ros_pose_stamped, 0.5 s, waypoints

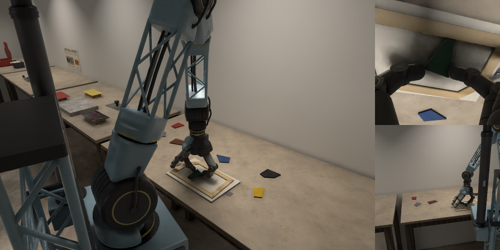R 415 252 24, 3 3 -100, -40 92 2, 36, tips 0 -32 158, 30 115 165, 0 28 160, -30 115 165. Base. Camera -39 -551 641, 42 82 -40, 88 -47 -3
pose: {position: {x: 0.4150, y: 0.2522, z: 0.0239}, orientation: {x: -0.205, y: 0.979, z: 0.012, w: 0.020}}
gripper: {position: 0.0360}
thumb: {thumb_x: 0.0000, thumb_y: -0.0318, thumb_z: 0.1583}
index: {index_x: 0.0303, index_y: 0.1153, index_z: 0.1645}
middle: {middle_x: 0.0000, middle_y: 0.0276, middle_z: 0.1602}
ring: {ring_x: -0.0303, ring_y: 0.1151, ring_z: 0.1645}
base: {forward: 0.0000, left: 0.0000, turn_left: 0.000}

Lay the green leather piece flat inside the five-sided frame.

pose: {position: {x: 0.4158, y: 0.2525, z: 0.0173}, orientation: {x: -0.205, y: 0.979, z: 0.012, w: 0.020}}
gripper: {position: 0.0378}
thumb: {thumb_x: 0.0000, thumb_y: -0.0328, thumb_z: 0.1583}
index: {index_x: 0.0303, index_y: 0.1152, index_z: 0.1646}
middle: {middle_x: 0.0000, middle_y: 0.0286, middle_z: 0.1602}
ring: {ring_x: -0.0303, ring_y: 0.1156, ring_z: 0.1640}
